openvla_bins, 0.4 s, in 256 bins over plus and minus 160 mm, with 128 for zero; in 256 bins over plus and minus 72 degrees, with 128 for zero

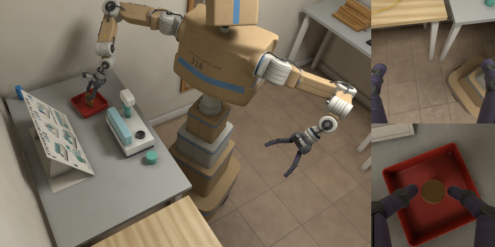R -520 -153 1692, -57 64 52, -29 -75 60, 40, tips 0 -29 145, 0 28 146. L 374 144 1289, -70 60 39, -38 -78 50, 126, tips 0 75 146, 0 -74 147. Base. Camera 1320, 7 -64 -76

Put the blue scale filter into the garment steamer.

128 127 127 128 128 128 96 128 128 128 128 127 128 128 128 128 128 128 128 255 128 128 128 128 128 128 128 128 128
